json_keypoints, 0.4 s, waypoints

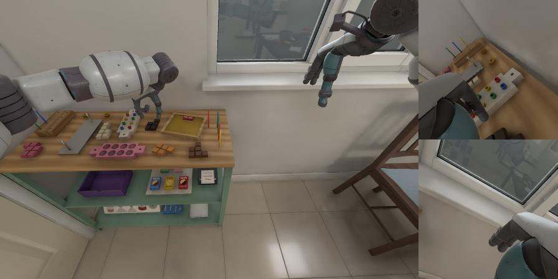R 747 -236 281, 0 0 -100, 100 0 0, 119, tips 21 -14 152, 30 130 154, 6 130 155. L 796 402 68, -7 0 -100, 14 -99 -1, 39, tips 22 -17 153, 22 -98 155, 8 -54 93. Base. Camera 233 14 516, 70 12 -70, 17 -99 0
{"right": {"points": [747.4, -235.5, 400.6, 677.9, -235.6, 280.6, 816.9, -235.5, 280.6], "thumb": [21.3, -13.5, 151.9], "index": [30.0, 129.5, 153.6], "middle": [5.7, 130.2, 154.5]}, "left": {"points": [803.6, 402.2, 187.4, 799.6, 372.4, 67.5, 791.5, 431.0, 67.8], "thumb": [21.5, -16.8, 153.2], "index": [21.7, -98.3, 154.6], "middle": [8.4, -54.4, 92.8]}, "base": [0.0, 0.0, 0.000]}

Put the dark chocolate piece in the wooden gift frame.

{"right": {"points": [747.5, -235.4, 400.2, 678.0, -235.5, 280.2, 817.0, -235.4, 280.2]}, "left": {"points": [800.9, 404.4, 142.5, 796.7, 374.8, 22.6, 789.2, 433.1, 22.9], "thumb": [21.8, -17.2, 153.2], "index": [21.7, -98.4, 154.5], "middle": [8.3, -54.3, 93.3]}}
